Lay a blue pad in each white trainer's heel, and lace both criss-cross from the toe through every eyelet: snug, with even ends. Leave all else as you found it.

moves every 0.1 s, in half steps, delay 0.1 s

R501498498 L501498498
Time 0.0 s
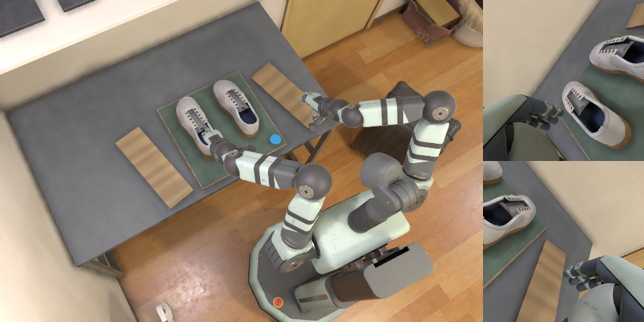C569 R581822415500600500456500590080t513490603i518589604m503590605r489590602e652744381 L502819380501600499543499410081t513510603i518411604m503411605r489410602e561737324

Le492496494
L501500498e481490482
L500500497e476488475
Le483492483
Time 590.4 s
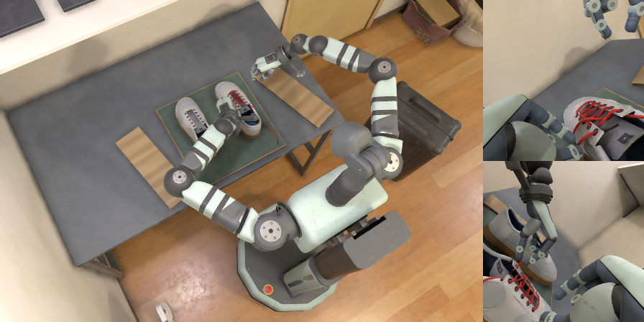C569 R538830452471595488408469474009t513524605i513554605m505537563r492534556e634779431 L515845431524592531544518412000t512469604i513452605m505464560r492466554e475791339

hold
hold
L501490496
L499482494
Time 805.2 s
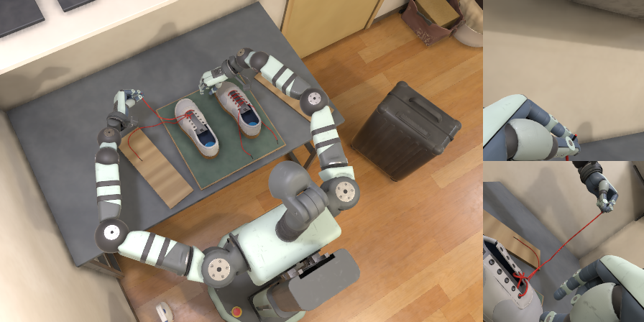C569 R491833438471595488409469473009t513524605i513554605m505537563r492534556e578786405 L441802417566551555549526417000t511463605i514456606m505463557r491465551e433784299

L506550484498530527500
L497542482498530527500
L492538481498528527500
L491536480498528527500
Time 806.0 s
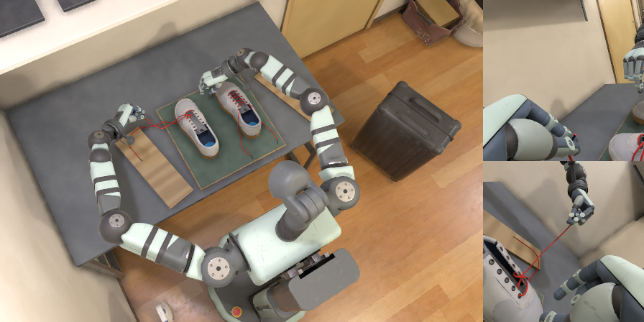C569 R491833438471595488409469473009t513524605i513554605m505537563r492534556e578786405 L439822409558576528499535406000t511463605i514456606m505463557r491465551e435786305

L495538462497530526500
L496540461497530526500
L496542458498530527500
L500544456498528527500
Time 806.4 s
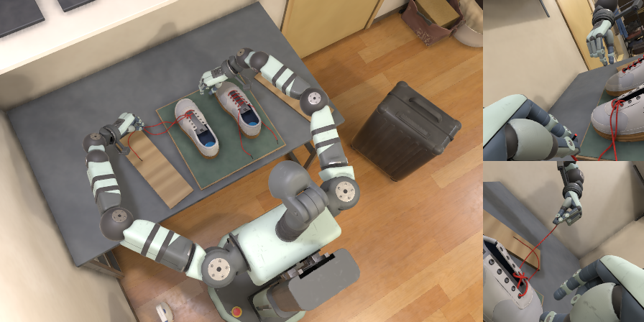C569 R491833438471595488409469473009t513524605i513554605m505537563r492534556e578786405 L436831401547587516474531409000t511463605i514456606m505463557r491465551e436784306

L505546453498528527500
L511550452498530527500
L517554452498530527500
L524556455497526526500
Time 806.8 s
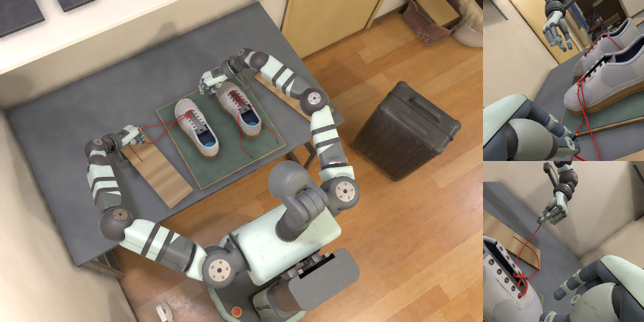C569 R491833438471595488409469473009t513524605i513554605m505537563r492534556e578786405 L436840393534594508453524415000t511463605i514456606m505463557r491465551e436781305

L529558456497524523500
L530556457498522522500
L532556459499522520500
L532554461499522520500
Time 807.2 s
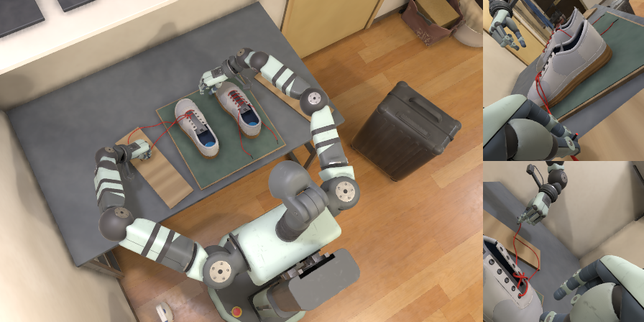C569 R491833438471595488409469473009t513524605i513554605m505537563r492534556e578786405 L440854383516599502433512427000t511463605i514456606m505463557r491465551e437777305

L532554461498522519500
L525544469500516516500e504500508
L519532477498512512500e502504507
L511514486
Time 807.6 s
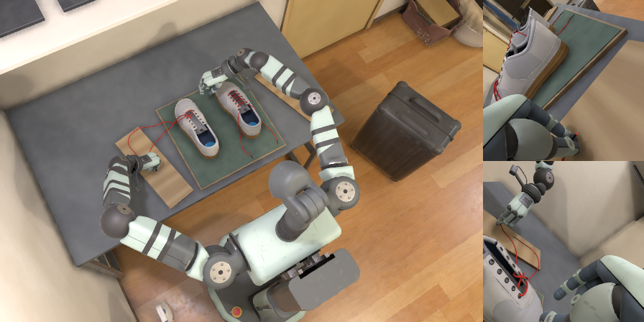C569 R491833438471595488409469473009t513524605i513554605m505537563r492534556e578786405 L446865375503600500422502437000t511463605i514456606m505463557r491465551e438775306

L507504495
L503498500502500501500
hold
L501498498500500500500
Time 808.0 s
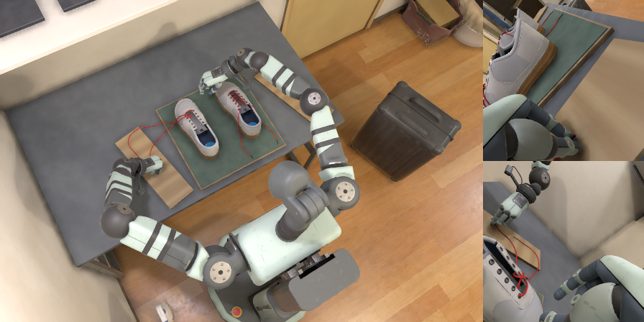C569 R491833438471595488409469473009t513524605i513554605m505537563r492534556e578786405 L447867374500600500421500439000t511463605i514456606m505463557r491465551e438775306

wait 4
L503498500
hold
L503498500
hold
hold
Lt502494498i501505498
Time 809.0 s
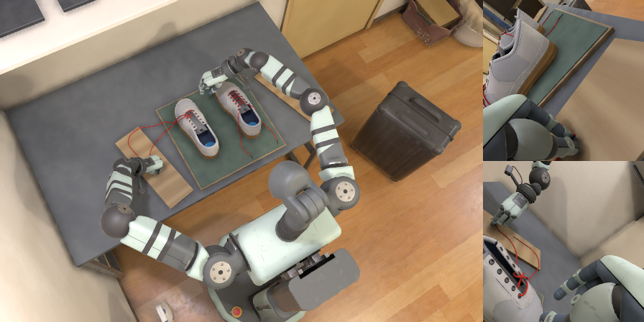C569 R491833438471595488409469473009t513524605i513554605m505537563r492534556e578786405 L447867374500600500421500439000t511463605i514456606m505463557r491465551e438775307

Lt501506501i499492502m500500501
Lt500523502i498474502m500500502r500501501
Lt500536501i498464500m500500504r500501503
Lt501537499i498465498m500500504r500501504
Lt502526497i501477497m500500502
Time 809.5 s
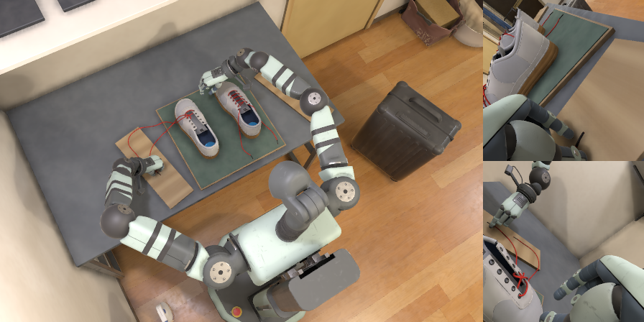C569 R491833438471595488409469473009t513524605i513554605m505537563r492534556e578786405 L447867374500600500421500439019t511481607i512437608m505463559r492466552e438775306

Lt501517496i501487497m500500502
hold
hold
hold
